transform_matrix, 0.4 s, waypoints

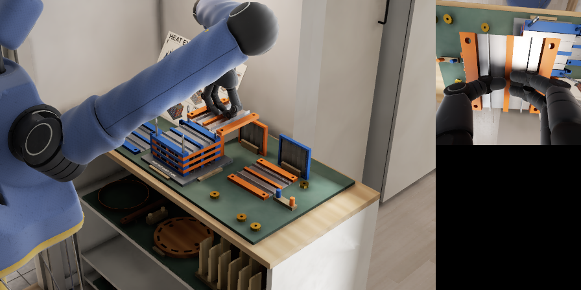R 674 -180 220, 1 -1 -100, -1 100 -1, 5, tips 0 -15 159, 15 12 160, -15 12 160. Camera -580 -1558 1247, 57 64 -52, 75 -67 0
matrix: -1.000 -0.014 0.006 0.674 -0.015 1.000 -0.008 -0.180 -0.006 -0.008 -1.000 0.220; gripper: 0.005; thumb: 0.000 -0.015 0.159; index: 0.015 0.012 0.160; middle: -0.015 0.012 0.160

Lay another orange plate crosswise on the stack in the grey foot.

matrix: -1.000 -0.007 0.003 0.624 -0.007 1.000 0.000 -0.067 -0.003 0.000 -1.000 0.207; gripper: 0.000; thumb: 0.000 -0.009 0.155; index: 0.015 0.007 0.158; middle: -0.015 0.007 0.158
